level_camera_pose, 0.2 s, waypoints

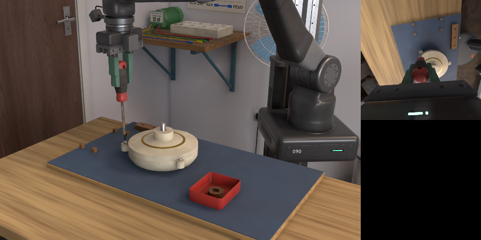R -140 305 1065, 0 100 1, 61 -1 80, 31. Camera 529, 0 36 93, 100 -1 0
R465576516500600501561499580031

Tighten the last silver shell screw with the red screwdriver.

R465576516500600501516499599022
